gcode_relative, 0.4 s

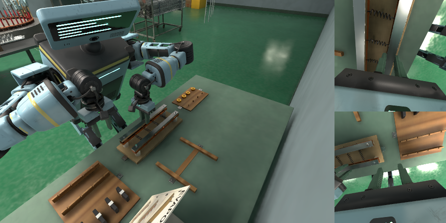R 391 -195 185, 0 0 -100, 0 -100 0, 42. L 383 24 71, 0 0 -100, -100 1 0, 22. Base. Camera 881 -410 674, -48 59 -65, 79 62 -2

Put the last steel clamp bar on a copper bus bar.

T2 G91 G1 X0.3 Y0.0 Z-3.6 A0.0 B0.0 C0.0 S9.3
